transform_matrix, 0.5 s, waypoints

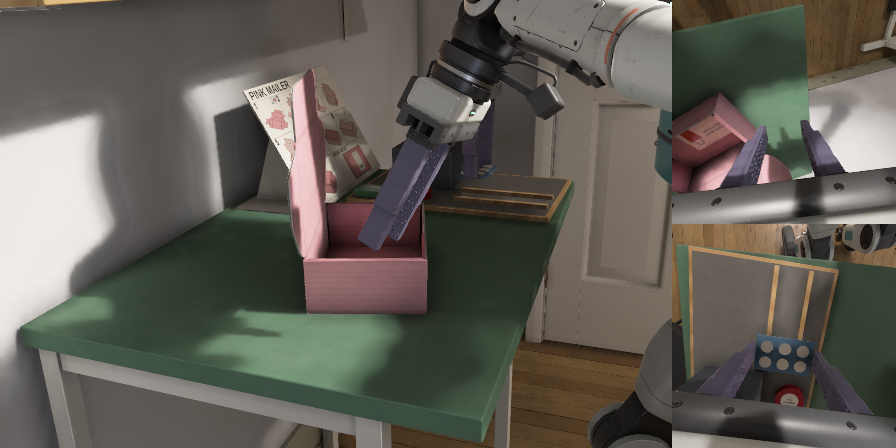R 354 -325 872, 0 1 -100, 36 93 1, 84. L 506 206 945, 46 1 -89, 33 93 18, 50. Camera 481 904 1200, 10 -94 -33, -99 -9 -5
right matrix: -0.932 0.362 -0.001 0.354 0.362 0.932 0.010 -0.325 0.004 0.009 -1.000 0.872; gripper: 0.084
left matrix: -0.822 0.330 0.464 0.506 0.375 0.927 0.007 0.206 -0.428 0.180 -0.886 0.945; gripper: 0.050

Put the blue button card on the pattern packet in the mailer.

right matrix: -0.941 0.339 -0.001 0.368 0.339 0.941 0.011 -0.319 0.004 0.010 -1.000 0.920; gripper: 0.074
left matrix: -0.822 0.330 0.464 0.506 0.376 0.927 0.007 0.206 -0.427 0.180 -0.886 0.945
